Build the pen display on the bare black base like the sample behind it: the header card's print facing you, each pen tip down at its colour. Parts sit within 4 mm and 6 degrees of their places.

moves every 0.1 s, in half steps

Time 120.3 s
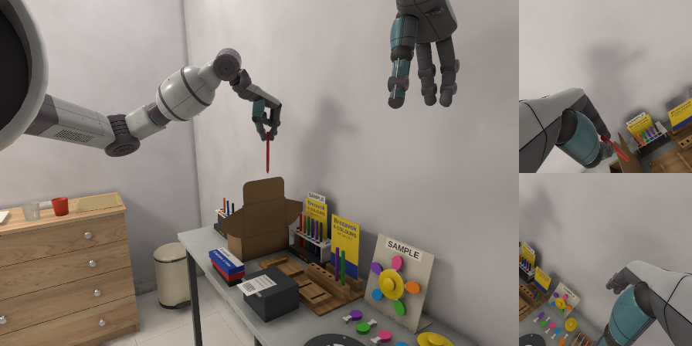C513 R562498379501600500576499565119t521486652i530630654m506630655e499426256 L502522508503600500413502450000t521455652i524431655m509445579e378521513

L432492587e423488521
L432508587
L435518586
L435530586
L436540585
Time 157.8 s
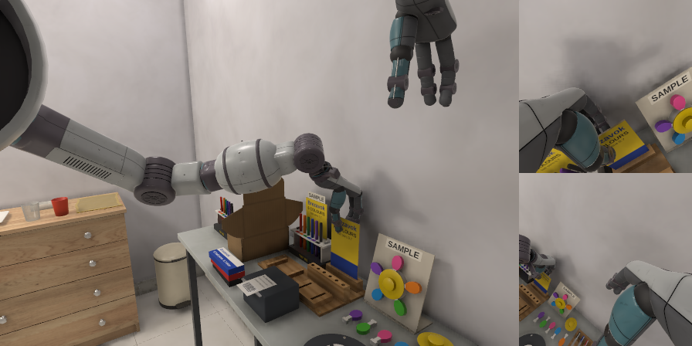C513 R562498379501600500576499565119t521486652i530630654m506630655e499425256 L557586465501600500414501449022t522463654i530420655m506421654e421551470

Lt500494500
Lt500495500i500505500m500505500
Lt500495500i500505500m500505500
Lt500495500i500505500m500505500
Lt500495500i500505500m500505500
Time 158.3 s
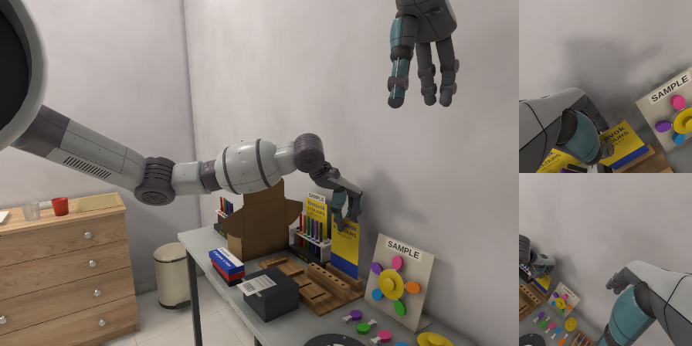C513 R562498379501600500576499565119t521486652i530630654m506630655e499425256 L558586465501600500414501449005t522454654i530429655m506429655e421551470

Lt500495500i500505500m500505500
L500496500t500495500i500505500m500505500
L500480500t500497498i500502499m500501499
L500460500t501490496i500505498m500502498e505482514
L499440502t501484494i499508496m500504497
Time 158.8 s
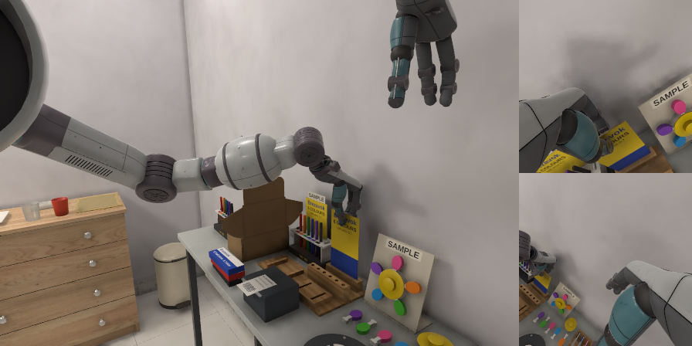C513 R562498379501600500576499565119t521486652i530630654m506630655e499426256 L558580465501600500414501449000t522451653i530432655m506432654e422550472

L496428502t501483494i499510496m500505497
L492412507
L486398517t502485495m501505498
L478396526e500456533
L469398534e493456538
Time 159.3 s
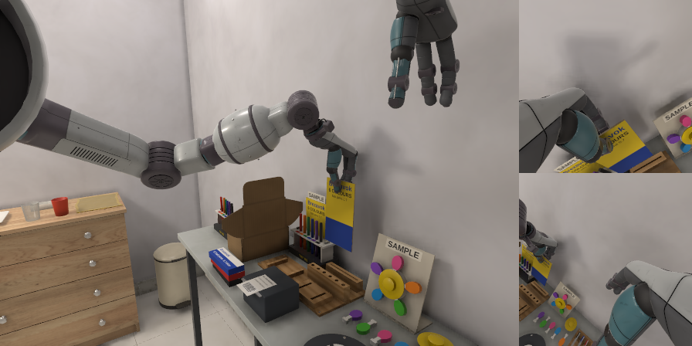C513 R562498379501600500576499565119t521486652i530630654m506630655e499426256 L553555469501600500414501449000t522450653i529432654m506432654e423541478

L464402540e486460540
L457408545
L453410550500500500500
L453414554
L449418559
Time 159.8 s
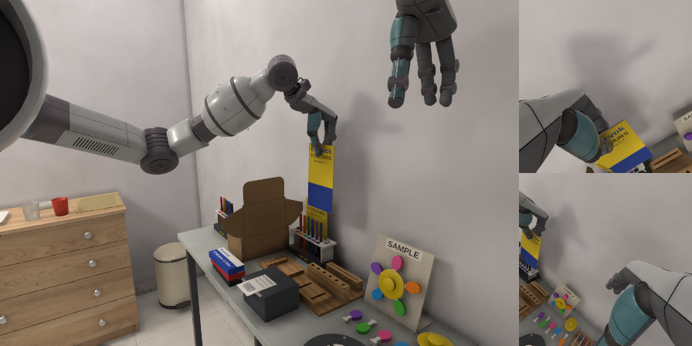C513 R562498379501600500576499565119t521486652i530630654m506630655e499426256 L541531482502600500414502449000t522450653i529432654m506432654e418531488

L445422561
L442428564500500500500
L442432569e458466544
L438440573
L437444575500500500500
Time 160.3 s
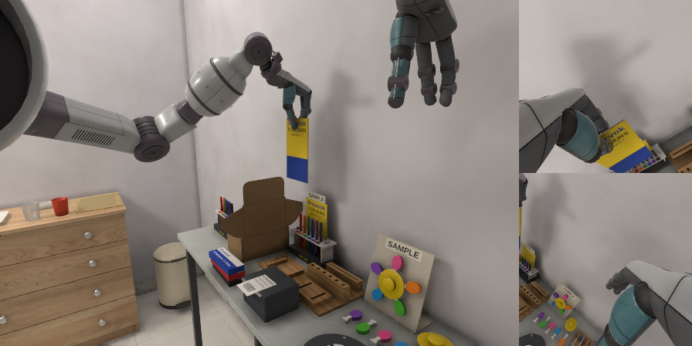C513 R562498379501600500576499565119t521486652i530630654m506630655e499426256 L525513500503600501414503449000t522450653i529432654m506432654e408523499

L434454578
L432464581
L429478584501500498500
L426490585
L426508585
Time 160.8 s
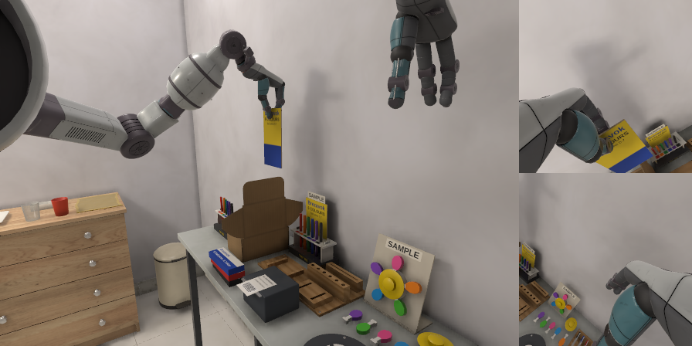C513 R562498379501600500576499565119t521486652i530630654m506630655e499426256 L506506522504600501414504450000t522450653i529432654m506432654e392521508

L428520583
L430536580e418514520
L434544578
L435554574501500498500
L437562570
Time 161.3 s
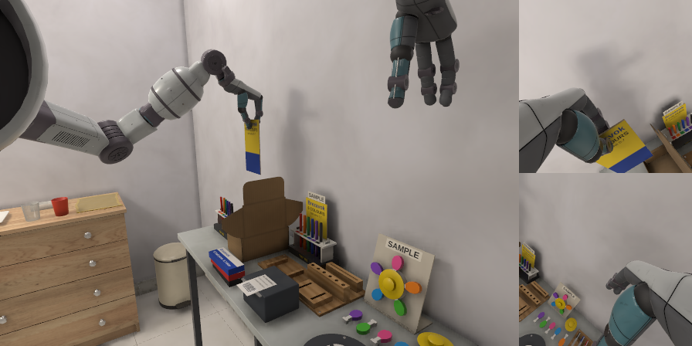C513 R562498379501600501576499565119t521486652i530630654m506630655e499426256 L488518543504600502414505450000t522450653i529432654m506432654e371526513

L439568569
L441570566
L442574564
L445574561
L447572558503500500500
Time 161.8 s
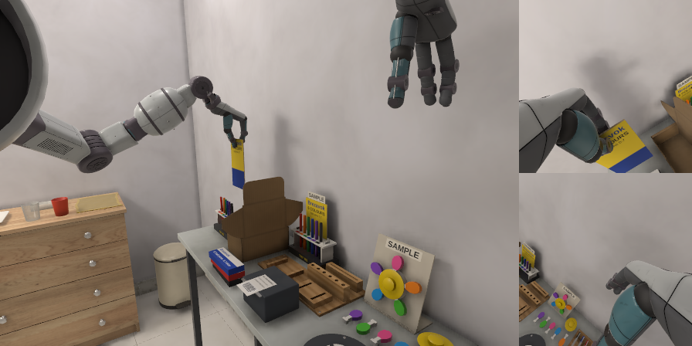C513 R562498379501600501576499565119t521486652i530630654m506630655e499426256 L472537560505600502414505450000t522450653i529432654m506432654e352533512

L451568553
L464552540
L476534527
L487516513500500500500
L498506503
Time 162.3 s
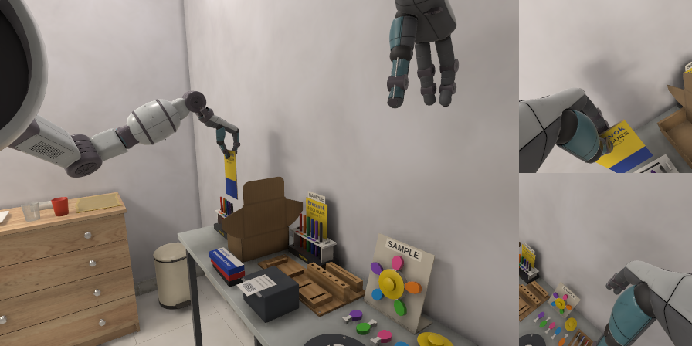C513 R562498379501600500576499565119t521486652i530630654m506630655e499425256 L465547569505600503414506450000t522450653i529432654m506432654e344536510

hold
hold
hold
Lt503486495
hold
hold
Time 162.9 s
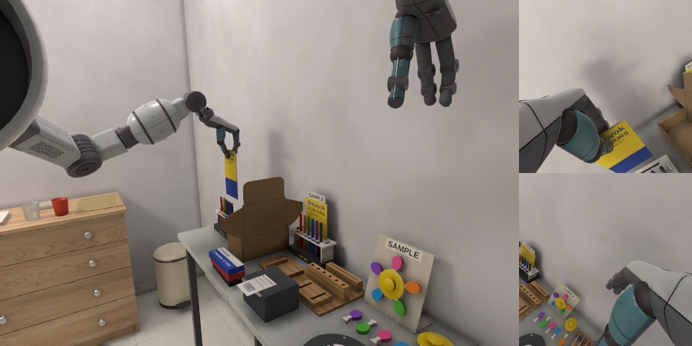C513 R562498379501600500576499565119t521486652i530630654m506630655e499425256 L465547569505600503414506450000t522450653i529432654m506432654e344536510

hold
hold
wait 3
L500522500500502500500
L499544502500504500500
L499560502500504500500
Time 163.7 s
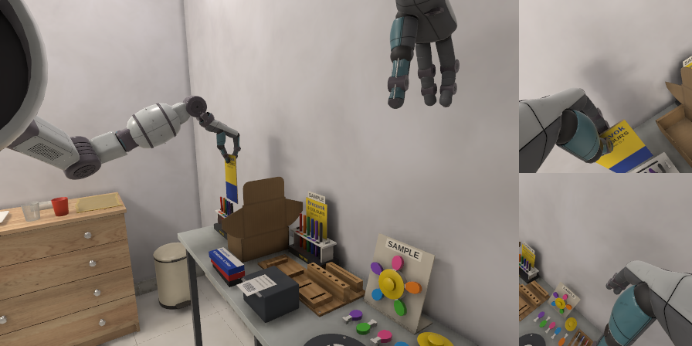C513 R562498379501600500576499565119t521486652i530630654m506630655e499425256 L465553569505600503413505451000t522450653i529432654m506432654e343538509

L500560503
L502556501
L500544500
L500522500
hold
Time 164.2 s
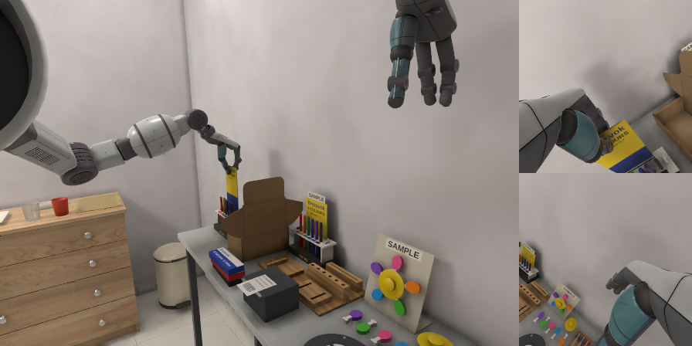C513 R562498379501600500576499565119t521486652i530630654m506630655e499425256 L465564569505600503413506452000t522450653i529432654m506432654e342542507

hold
L498500499
hold
L498504499
L498508499
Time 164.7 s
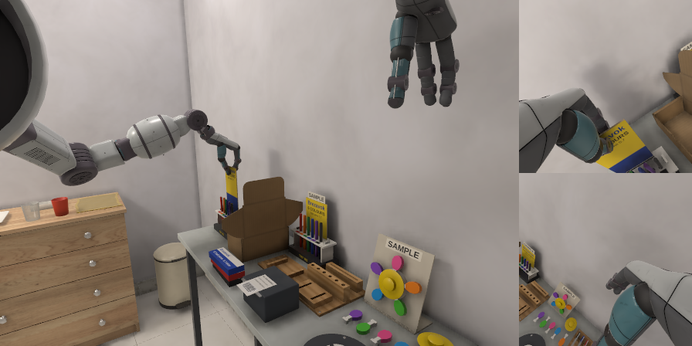C513 R562498379501600500576499565119t521486652i530630654m506630655e499425256 L465565569505600503413506451000t522450653i529432654m506432654e341543507

L498510499
L500508500
L500508500
L500508500
L500508500
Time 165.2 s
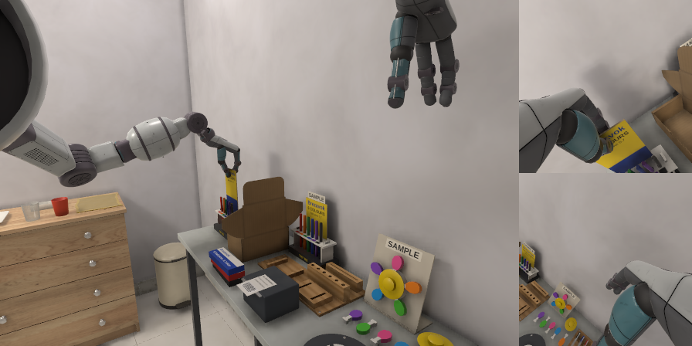C513 R562498379501600500576499565119t521486652i530630654m506630655e499425256 L465567569505600503413506452000t522450653i529432654m506432654e341543506

L500508500
hold
hold
hold
L500518500
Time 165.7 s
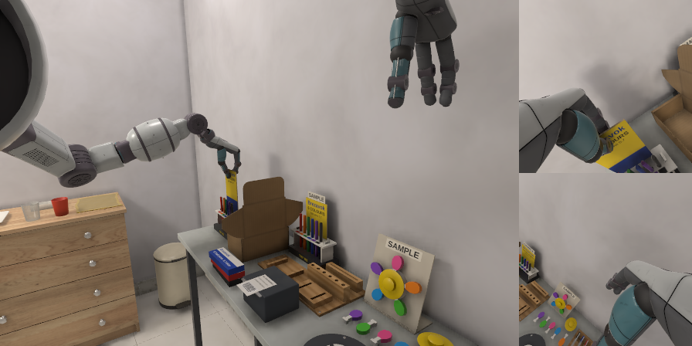C513 R562498379501600500576499565119t521486652i530630654m506630655e499425256 L465568569505600503413506452000t522450653i529432654m506432654e341544506

L498536499
L498550499
L499546502
L500540500
L501528498
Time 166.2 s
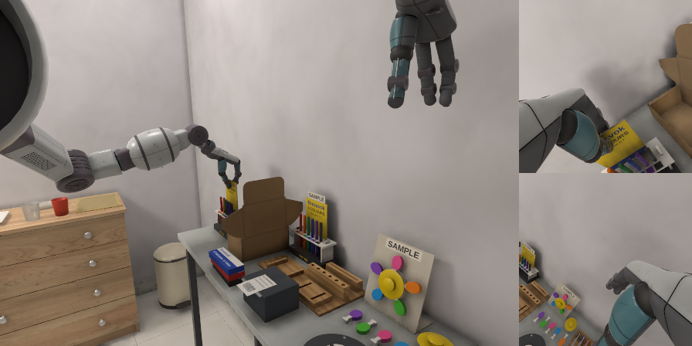C513 R562498379501600500576499565119t521486652i530630654m506630655e499425256 L465580569505600503413506451000t522450653i529432654m506432654e340548504

L501518498
L500512500
L500512500
L500512500
hold
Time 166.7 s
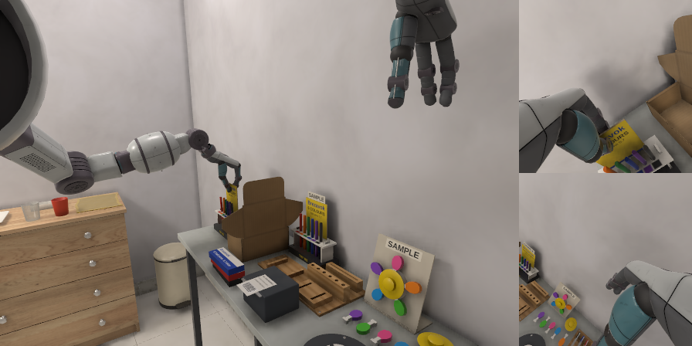C513 R562498379501600500576499565119t521486652i530630654m506630655e499425256 L465583569505600503413506451000t522450653i529432654m506432654e340549503

hold
hold
L500500500
hold
L500504500
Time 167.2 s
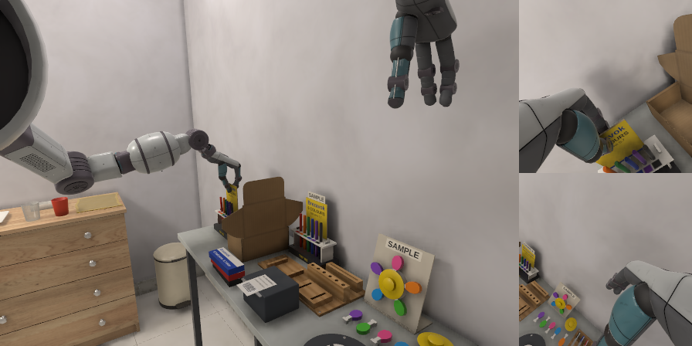C513 R562498379501600500576499565119t521486652i530630654m506630655e499425256 L465583569505600503413506451000t522450653i529432654m506432654e340549503

L500508500
L500512500
L500510500
hold
hold
Lt502489496i500507497m500504498
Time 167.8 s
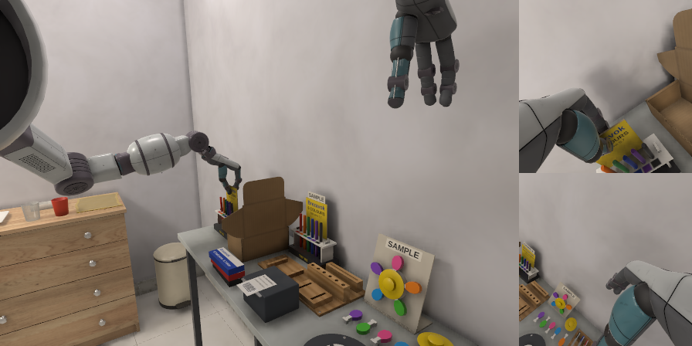C513 R562498379501600500576499565119t521486652i530630654m506630655e499425256 L465585569505600503413506451000t522451653i529432654m506432654e340550502

L500498500t501496499i500503499m500501499
Lt500501500i500499500m500499500
L500494500
L500480500t500501500i500499500m500499500
L500464500m500499500
L500450500t500502500i500497500m500497500
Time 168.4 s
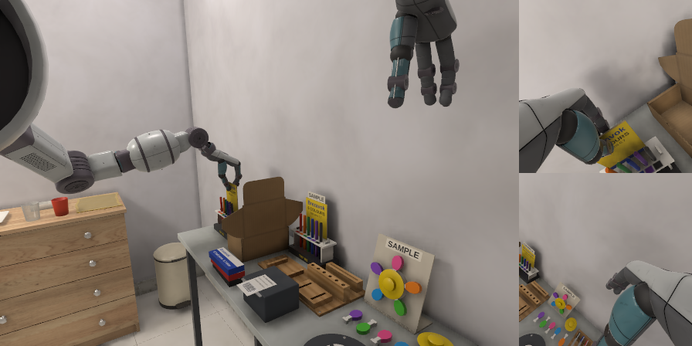C513 R562497379501600500576499565119t521486652i530630654m506630655e499425256 L465580569505600503413506451002t522453653i529430655m506430654e340549503

L498440499t500507500i500494500m500494500e499474517
L495424496t500510500i500491500m500491500
L487416490499500502500t500512500i500489500m500489500
L478416480498500503500i500493500
L468424473496498505500
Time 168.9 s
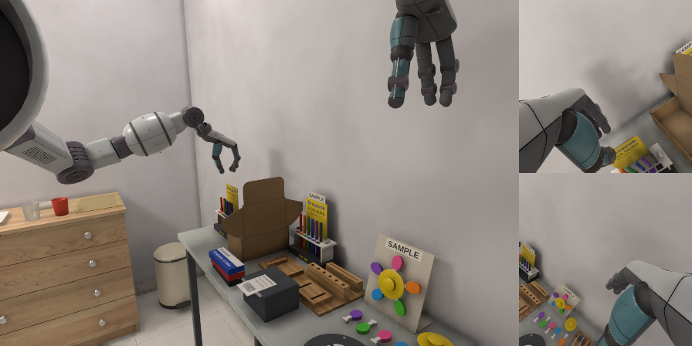C513 R562498379501600500576499565119t521486652i530630654m506630655e499425256 L461560565504600502413504451028t522466653i529418654m506417654e338541507

L470444477496496505500
L479466484496498505500
L489486491
L497496498496500502500
hold
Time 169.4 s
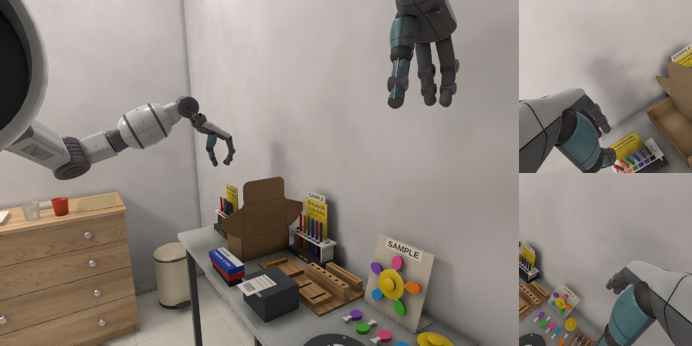C513 R562498379501600500576499565119t521486652i530630654m506630655e499426256 L457553562501600500413501450029t522467653i529417654m506416654e335538509

hold
hold
hold
L500500500
hold
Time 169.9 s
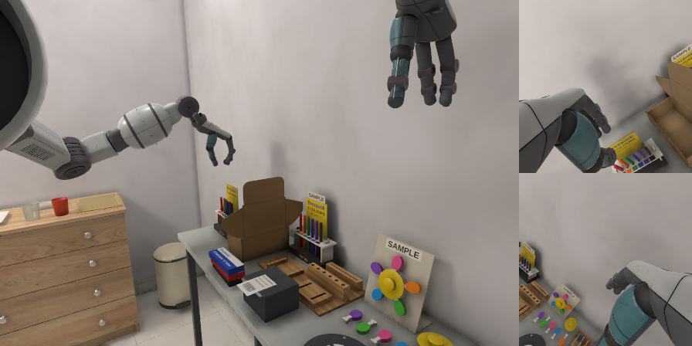C513 R562498379501600500576499565119t521486652i530630654m506630655e499425256 L457553562501600499413500450029t522467653i529417654m506416654e335538509

hold
hold
hold
hold
hold
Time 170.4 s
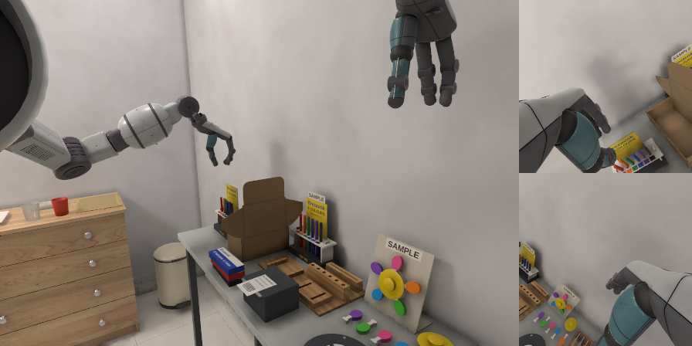C513 R562498379501600500576499565119t521486652i530630654m506630655e499425256 L457553562501600499413500450029t522467653i529417654m506416654e335538509

done
